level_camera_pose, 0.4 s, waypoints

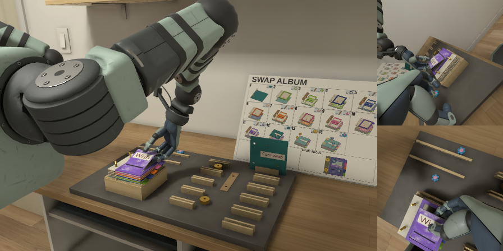R -123 359 814, -78 49 -38, 30 83 47, 12, tips 13 27 104, 19 52 105, 3 49 105, -11 49 101. L -279 344 899, 1 100 0, -88 1 47, 24, tips 13 -14 91, 14 -64 91, 5 -36 62, -8 -34 55. Base. Camera 470, -1 33 94, 100 3 0
R469590453422549462530583547012t500500500i500500500m500500500r500500500 L430586475501600500412501547024t500500500i500500500m500500500r500500500 B500500500

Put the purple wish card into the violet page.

R470590455422549462530583547014m500507501r500507502 L431586475501600500412501547024m500499499
